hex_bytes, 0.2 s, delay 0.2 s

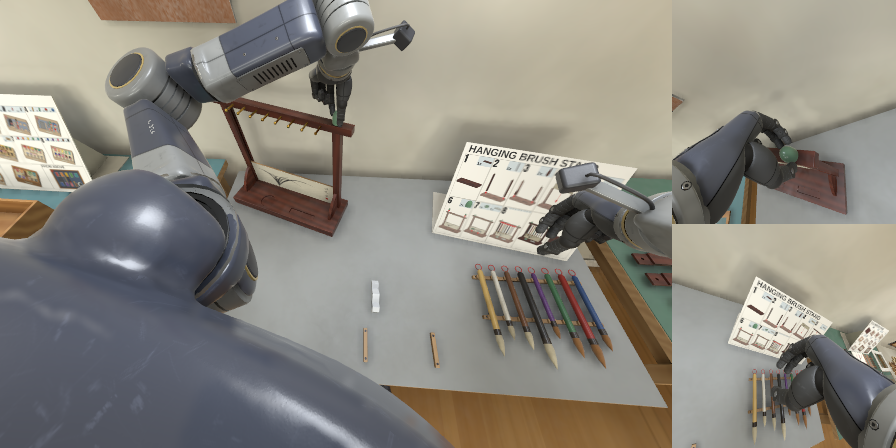R 359 335 184, -1 100 0, 55 1 83, 28, tips 15 25 125, 24 68 126, 6 68 126, -10 40 66, -22 39 60. L 4 303 494, 1 100 0, 19 0 -98, 28, tips 15 -25 124, 24 -68 125, 7 -69 125, -10 -41 66, -22 -39 60. Base. Head 34 57. Camera 675, 0 84 54, 100 0 0

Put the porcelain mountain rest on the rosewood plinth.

8037F67FC800800800B608008008008008008008008008008008008008008008007F48027FD800800800D0D7F580380080082C80180082B801800800800800800800800800800800800
